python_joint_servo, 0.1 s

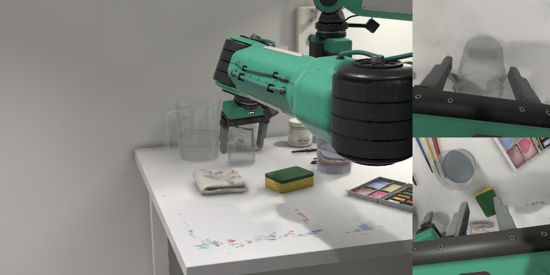R joints 99 1 -90 56 98 -94 -38, 701 52 206, 1 1 -100, -100 -6 -1, 40. L joints 91 11 -112 33 99 -63 34, 883 205 48, 31 5 -95, -17 99 -1, 90. Torso joints 506. Camera -698 634 516, 94 -20 -26, -22 -98 -3
right.servo_j([1.736, 0.026, -1.576, 0.977, 1.706, -1.647, -0.671])
right.gripper.move(0.040)
left.servo_j([1.586, 0.186, -1.951, 0.581, 1.726, -1.104, 0.591])
left.gripper.move(0.090)
torso.move(0.506)

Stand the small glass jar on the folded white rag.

left.servo_j([1.585, 0.190, -1.952, 0.591, 1.721, -1.094, 0.600])
